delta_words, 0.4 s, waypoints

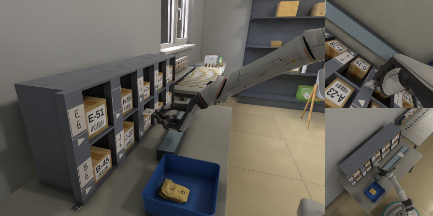R -9 333 792, -93 6 35, 8 100 2, 0, tips 21 56 176, 34 74 178, 9 75 178, -14 57 91, -30 56 83. Base. Camera 485, 0 36 93, 100 -1 0

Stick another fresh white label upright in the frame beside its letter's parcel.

R right 9 up 12 near 2 tipaway 2 ccw 1 tipleft 9t500502501i500500500m500500500r500500500l500500500 B500500500
